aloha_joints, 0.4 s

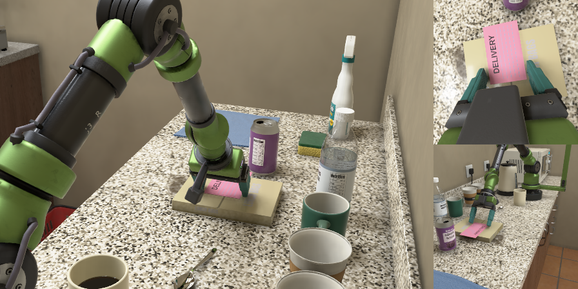R joints 23 42 13 98 11 4 -28, 572 -100 42, 62 0 -79, 0 -100 0, 81. Camera -321 -316 521, 89 23 -39, 27 -96 3
[0.399, 0.735, 0.233, 1.709, 0.184, 0.077, -0.495, 0.86]

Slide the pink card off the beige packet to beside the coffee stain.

[0.399, 0.735, 0.233, 1.709, 0.184, 0.077, -0.495, 0.80]
